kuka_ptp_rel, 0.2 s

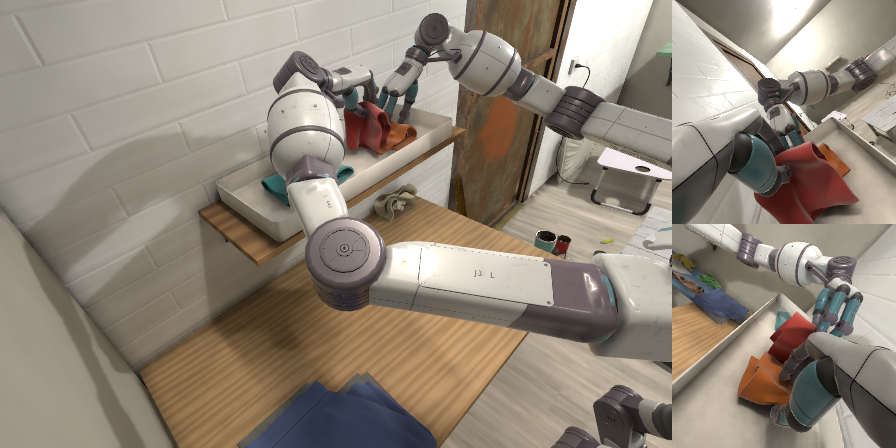R joints 118 11 -51 61 98 -87 -50, 854 107 399, 10 15 -98, -14 98 14, 42, tips 21 27 153, 30 89 155, 5 89 155. L joints 129 51 -74 77 136 -64 -55, 842 211 472, 23 -44 -87, -18 86 -48, 3, tips 21 -51 150, 29 -75 154, 6 -74 154. Torso joints 377. Base. Camera 48 755 844, 70 -36 -61, -53 -84 -11

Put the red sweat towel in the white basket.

R: PTP_REL {A1 0.00, A2 0.18, A3 0.09, A4 0.01, A5 0.07, A6 -0.14, A7 -0.11}
R: GRIP(42.5)
L: GRIP(0.0)
